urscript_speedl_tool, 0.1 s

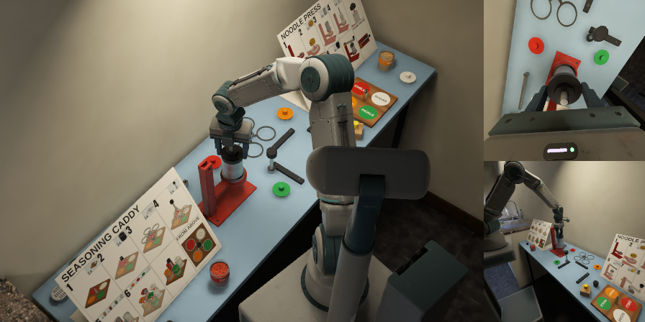R -65 1398 1149, 0 100 0, 98 0 -22, 66. Base. Camera 1586, -2 78 62, 100 3 0

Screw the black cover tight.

speedl(in_tool([0.003, -0.012, 0.001, 0.00, -0.01, 2.13]), a=5)
rq_move(123)
set_base([0.000, 0.000, 0.00])
